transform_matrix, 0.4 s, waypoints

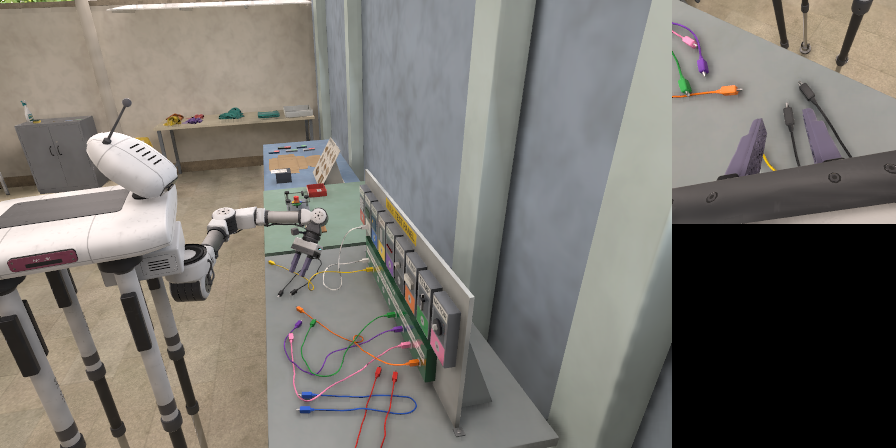R 600 148 84, -54 -38 -75, -57 82 0, 41. Base. Camera 376 -1157 879, 26 87 -42, 95 -30 -4
matrix: -0.616 -0.574 -0.539 0.600 -0.432 0.819 -0.378 0.148 0.659 0.000 -0.752 0.084; gripper: 0.041
base: 0.000 0.000 0.000

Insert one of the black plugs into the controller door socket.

matrix: -0.637 -0.539 -0.551 0.595 -0.410 0.843 -0.350 0.145 0.652 0.003 -0.758 0.065
